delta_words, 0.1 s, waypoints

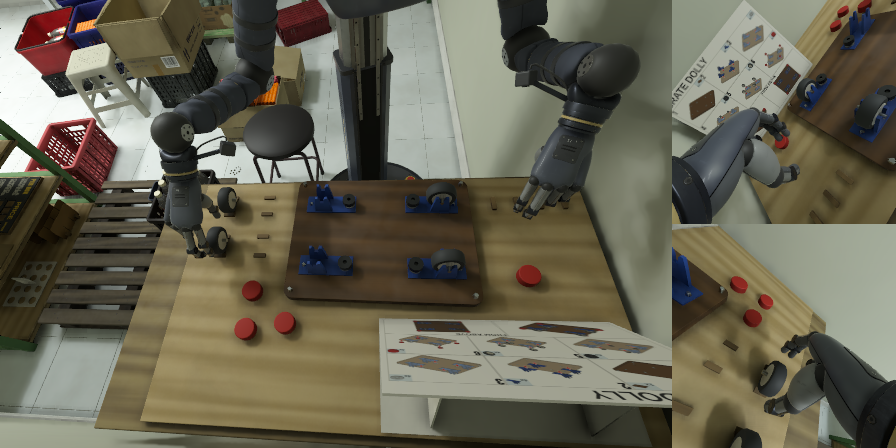R -339 619 358, 0 100 0, -6 0 -100, 80, tips 15 0 124, 24 94 125, 6 94 125, -10 40 66, -21 39 59. L 300 555 363, 0 100 0, 48 0 88, 46, tips 16 -16 124, 24 -77 126, 6 -78 126, -10 -40 66, -21 -39 60. Camera 1548, -9 86 50, 99 11 0

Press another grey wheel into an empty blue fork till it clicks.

R down 24 tipaway 0 open 1t500499500i500500500m500500500r500501499l500500499 L right 0 tipaway 0 open 1t500500500i501499500m500500500r500500500l500500500
